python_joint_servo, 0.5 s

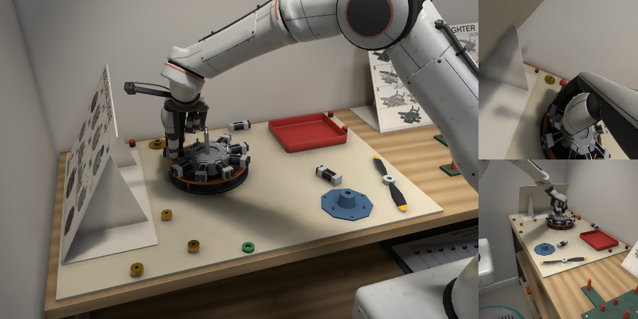R joints -35 39 79 -49 42 66, 719 392 85, 2 13 -99, 98 -22 -1, 19, tips 20 47 176, 33 87 178, 9 87 177, -15 61 80, -32 60 72. Torso joints 508. Base. Camera -244 506 628, 82 -24 -52, -30 -95 -2
arm.servo_j([-0.614, 0.687, 1.386, -0.862, 0.740, 1.153])
arm.gripper.move(0.019)
arm.move_thumb(0.020, 0.047, 0.176)
arm.move_index(0.033, 0.087, 0.178)
arm.move_middle(0.009, 0.087, 0.177)
arm.move_ring(-0.015, 0.061, 0.080)
arm.move_little(-0.032, 0.060, 0.072)
torso.move(0.508)
base.move(0.000, 0.000, 0.000)

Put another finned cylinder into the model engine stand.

arm.servo_j([-0.624, 0.706, 1.389, -0.909, 0.740, 1.194])
arm.gripper.move(0.004)
arm.move_thumb(0.023, 0.071, 0.168)
arm.move_index(0.031, 0.074, 0.173)
arm.move_middle(0.008, 0.077, 0.173)
arm.move_ring(-0.015, 0.062, 0.079)
arm.move_little(-0.030, 0.060, 0.073)
